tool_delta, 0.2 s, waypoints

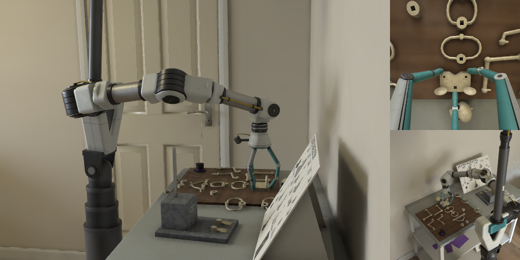R 232 461 1563, 0 100 0, 65 0 76, 70, tips 0 -41 200, 36 21 200, -36 21 199. Camera 485, 0 16 99, 100 3 0

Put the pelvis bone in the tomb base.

R500500500500500500483t500509498i489494498m511494498
